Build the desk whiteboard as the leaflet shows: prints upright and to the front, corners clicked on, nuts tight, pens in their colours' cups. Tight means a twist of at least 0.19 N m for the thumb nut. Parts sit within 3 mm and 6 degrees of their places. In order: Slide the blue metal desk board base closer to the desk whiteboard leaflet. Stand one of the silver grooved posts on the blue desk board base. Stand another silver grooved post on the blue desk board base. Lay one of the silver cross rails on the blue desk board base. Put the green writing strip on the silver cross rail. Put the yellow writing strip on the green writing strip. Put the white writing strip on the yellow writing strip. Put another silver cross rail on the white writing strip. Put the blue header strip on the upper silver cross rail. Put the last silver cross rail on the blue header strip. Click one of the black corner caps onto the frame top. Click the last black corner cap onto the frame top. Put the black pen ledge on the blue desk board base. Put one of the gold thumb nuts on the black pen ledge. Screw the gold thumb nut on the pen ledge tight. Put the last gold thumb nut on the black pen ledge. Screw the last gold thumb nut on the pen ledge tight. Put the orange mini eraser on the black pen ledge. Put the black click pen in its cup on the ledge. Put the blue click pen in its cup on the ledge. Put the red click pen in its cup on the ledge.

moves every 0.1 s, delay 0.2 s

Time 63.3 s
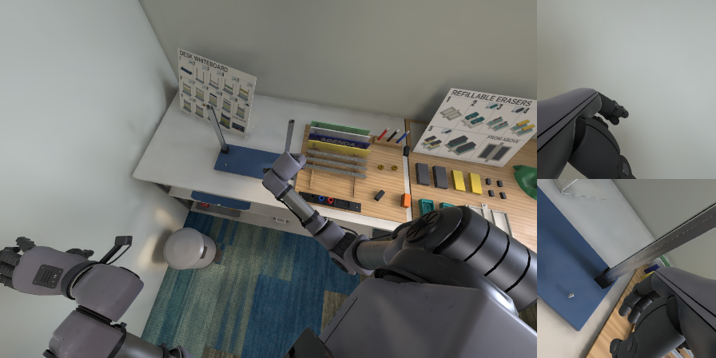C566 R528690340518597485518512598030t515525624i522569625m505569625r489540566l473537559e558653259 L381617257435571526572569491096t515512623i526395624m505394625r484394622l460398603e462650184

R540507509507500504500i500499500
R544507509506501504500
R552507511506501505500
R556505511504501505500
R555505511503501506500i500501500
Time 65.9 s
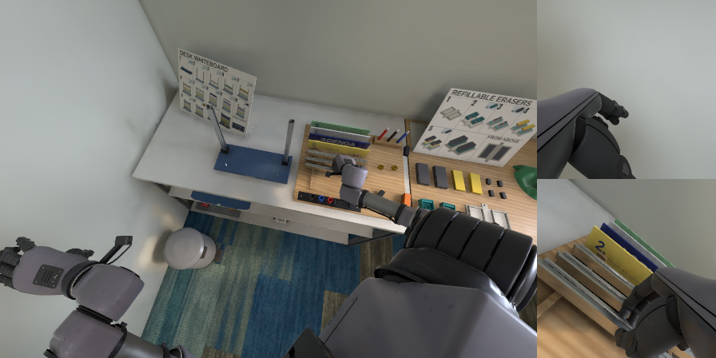C566 R575705352500600504517496598010t515537622i522562624m505562624r489540560l473537555e620628266 L380617257434571526572569492096t515512623i526395624m505394625r484394622l460398603e462650184

R485455512499504500500
R479449516499505500500
R475448517500504499500r500501499l500501499
R474448517502503497500
R473447518503503497500
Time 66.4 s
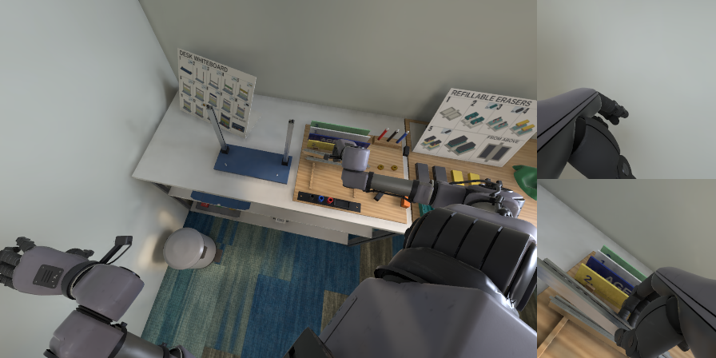C566 R567679358501600503523497597010t515537622i522562624m505561624r488541557l473539552e627610286 L381617257434571526572569492096t515512623i526395624m505394625r484394622l460398603e462650184

R474448520505502497500
R475449523506502498500t505531484r500501499l500501499
R475452523506503499500
R473457523506503499500
R472464520505503500500
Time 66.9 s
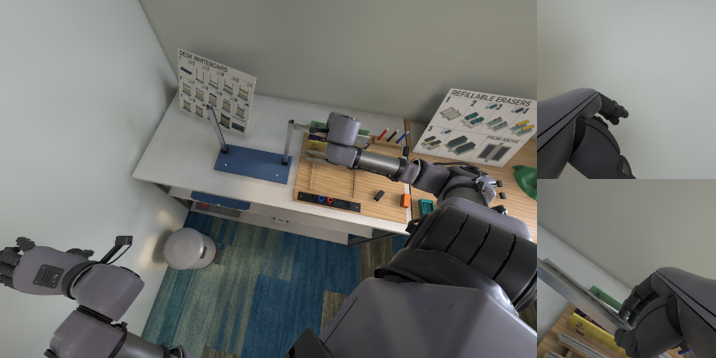C566 R555654368505599511527488596010t515537622i522562624m505561624r488543556l472540551e619614295 L381617257434571526572569492096t515512623i526395624m505394625r484394622l460398603e462650184

R472472516
R471477513501502501500
R462477511499501501500
R451476509498500501500
R445479506497498501500
